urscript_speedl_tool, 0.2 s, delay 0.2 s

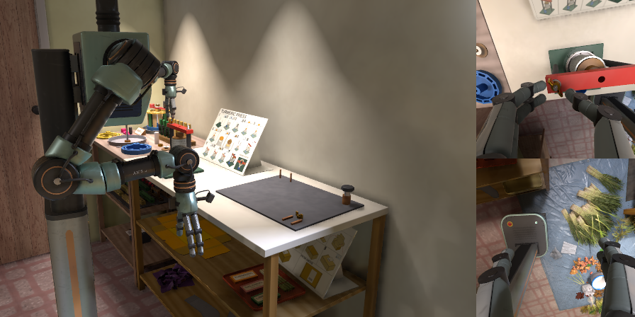R -138 528 1038, 3 100 -5, 43 -6 -90, 126, tips 0 -75 146, 12 74 147, -12 74 147. L -337 341 2056, 0 100 0, 41 0 -91, 29, tips 0 23 145, 12 -22 147, -12 -22 147. Base. Camera 1426, 0 27 96, 100 -1 0

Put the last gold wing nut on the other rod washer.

speedl(in_tool([0.000, 0.000, 0.000, 0.00, 0.00, 0.00]), a=5) # right
rq_move(0) # right
set_thumb([0.000, 0.000, 0.000]) # right
set_index([0.000, 0.000, 0.000]) # right
set_middle([0.000, 0.000, 0.000]) # right
speedl(in_tool([-0.001, 0.000, -0.005, 0.00, 0.00, 0.00]), a=5) # left
rq_move(199) # left
set_thumb([0.000, 0.000, 0.000]) # left
set_index([0.000, 0.000, 0.000]) # left
set_middle([0.000, 0.000, 0.000]) # left
set_base([0.000, 0.000, 0.00])
